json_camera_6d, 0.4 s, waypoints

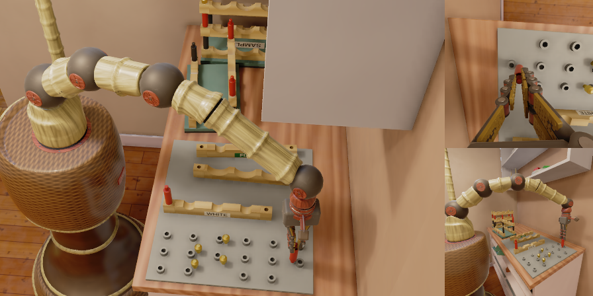R 203 262 1582, 1 65 76, -100 1 0, 9. Base. Camera 1484, -1 -65 -76
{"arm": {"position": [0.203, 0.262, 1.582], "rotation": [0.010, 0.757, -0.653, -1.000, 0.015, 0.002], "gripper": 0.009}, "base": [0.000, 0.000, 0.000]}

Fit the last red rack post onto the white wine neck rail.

{"arm": {"position": [0.192, 0.221, 1.573], "rotation": [0.010, 0.757, -0.653, -1.000, 0.015, 0.002], "gripper": 0.000}, "base": [0.000, 0.000, 0.000]}
